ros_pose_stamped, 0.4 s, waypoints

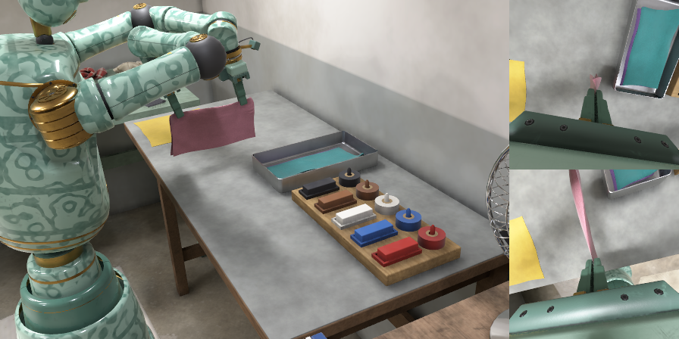R 388 40 183, 27 -2 -96, -4 -100 0, 2. L 575 34 181, 17 -1 -99, -4 -100 0, 2. Base. Camera 46 -1310 689, 34 83 -45, 91 -41 -8
right_pose: {position: {x: 0.3881, y: 0.0397, z: 0.1833}, orientation: {x: 0.991, y: -0.021, z: 0.134, w: 0.005}}
right_gripper: {position: 0.0022}
left_pose: {position: {x: 0.5749, y: 0.0338, z: 0.1807}, orientation: {x: 0.996, y: -0.022, z: 0.086, w: 0.004}}
left_gripper: {position: 0.0022}
base: {forward: 0.0000, left: 0.0000, turn_left: 0.000}

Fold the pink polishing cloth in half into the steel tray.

right_pose: {position: {x: 0.3953, y: -0.0171, z: 0.1912}, orientation: {x: 0.991, y: -0.009, z: 0.132, w: 0.003}}
right_gripper: {position: 0.0016}
left_pose: {position: {x: 0.5837, y: -0.0206, z: 0.1885}, orientation: {x: 0.996, y: -0.010, z: 0.090, w: 0.004}}
left_gripper: {position: 0.0017}
base: {forward: -0.0001, left: 0.0002, turn_left: 0.000}
